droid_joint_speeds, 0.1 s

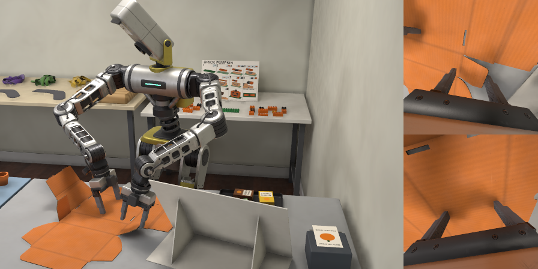R joints 68 19 -94 80 78 -65 -32, 453 -14 17, -1 22 -97, -100 -5 0, 102. L joints 78 30 -101 68 92 -57 39, 559 153 45, 13 -22 -97, -3 97 -22, 65. Torso joints 431. Base. Camera 1627 872 853, -86 -37 -36, -39 92 0

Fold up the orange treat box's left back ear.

[0.00, -0.01, -0.01, 0.00, -0.01, 0.00, 0.01, 0.07, 0.15, 0.11, -0.03, 0.19, 0.49, 0.21, -0.18, 0.47, 0.004, 0.000, 0.000, 0.00]
